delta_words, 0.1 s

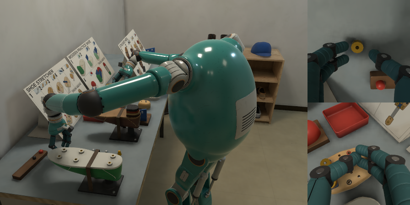R -227 735 1542, -52 60 -61, -76 1 65, 0, tips 0 -5 144, 12 3 146, -12 3 146. L -419 797 1044, 0 100 0, -42 0 -91, 30, tips 0 24 146, 12 -23 147, -12 -23 146. Base. Camera 834, 0 48 88, 100 0 0

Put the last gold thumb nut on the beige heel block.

R right 0t500501499i500499500m500499500 L right 1 down 18 tipaway 0 close 1t500500499i500499500m500499500 B500500500
